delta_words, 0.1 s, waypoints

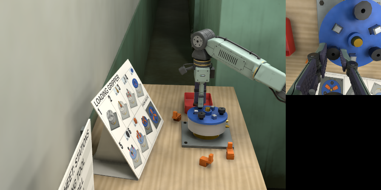R 223 667 1457, 1 100 -1, -6 0 -100, 26. Base. Camera 1656, 0 40 92, 100 0 0

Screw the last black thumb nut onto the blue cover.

R left 1 tipaway 0 open 15 B500500500
